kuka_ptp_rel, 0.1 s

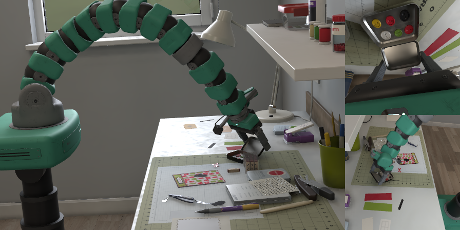R joints -15 18 21 20 14 7 -72, 723 31 41, 43 31 -85, -59 81 0, 87. Torso joints 293. Camera 562 -1770 572, -6 97 -23, 100 4 -7

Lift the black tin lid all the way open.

PTP_REL {A1 -0.25, A2 -0.15, A3 1.89, A4 0.46, A5 7.54, A6 -0.71, A7 -10.72}
GRIP(81.0)
SET_torso({t1 2.9})
